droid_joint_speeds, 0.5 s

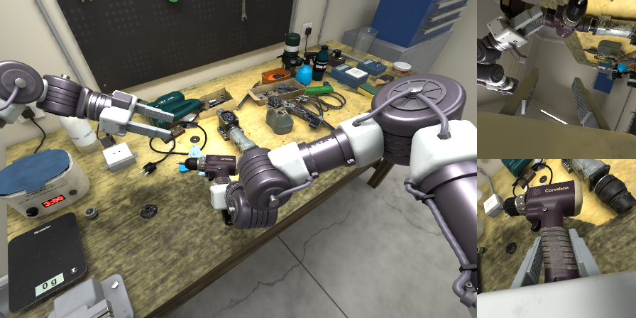R joints 94 0 -115 115 -52 -55 -6, 504 120 992, 65 40 -65, 42 -90 -14, 45. L joints 57 63 -37 89 -69 37 50, 543 258 1150, 23 -88 -41, 96 27 -5, 60. Torso joints 797. Camera 137 17 1508, 67 12 -73, 17 -98 0

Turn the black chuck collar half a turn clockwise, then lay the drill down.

[-0.32, -0.20, -0.21, -0.40, 0.16, -0.13, -0.29, 0.66, 0.01, -0.01, 0.00, 0.00, -0.01, -0.01, 0.01, 0.42, -0.004]
